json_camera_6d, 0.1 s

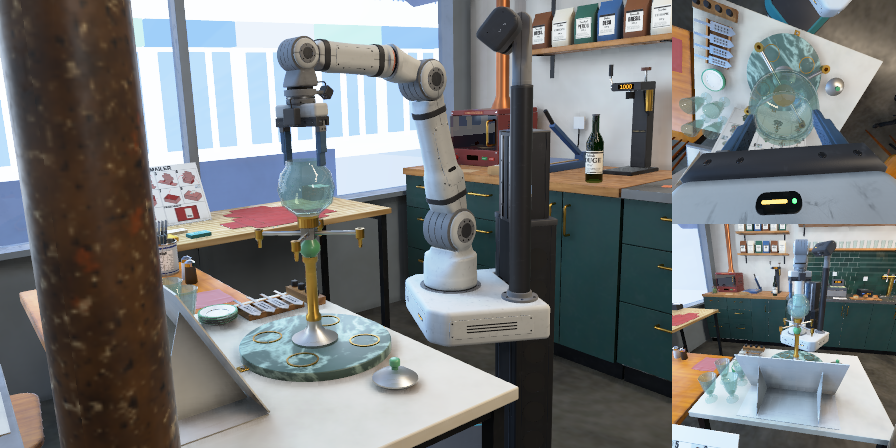R -69 -139 1314, 5 98 20, 83 7 -56, 80. Base. Camera 557, -5 -98 -20
{"arm": {"position": [-0.069, -0.139, 1.314], "rotation": [0.560, -0.194, 0.806, 0.827, 0.071, -0.558], "gripper": 0.080}, "base": [0.000, 0.000, 0.000]}

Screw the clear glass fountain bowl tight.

{"arm": {"position": [-0.069, -0.141, 1.313], "rotation": [0.577, -0.192, 0.794, 0.815, 0.075, -0.574], "gripper": 0.075}, "base": [0.000, 0.000, 0.000]}
